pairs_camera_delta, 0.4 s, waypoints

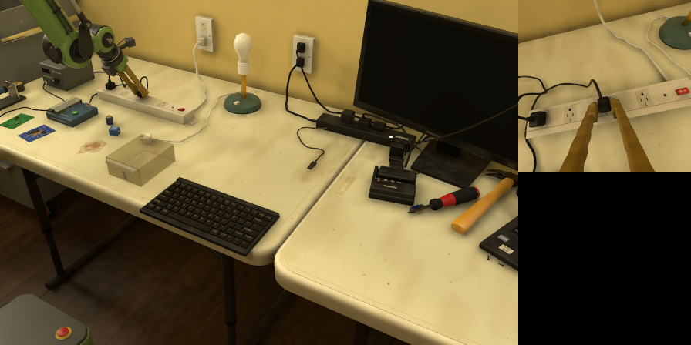R -395 -270 1612, 27 45 85, 86 29 -43, 22. Camera 751, 0 -83 -56

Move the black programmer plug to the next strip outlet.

position x=+1 y=+10 z=+8 rotation rx=-0.3 ry=+0.0 rz=+0.1 grip=-22
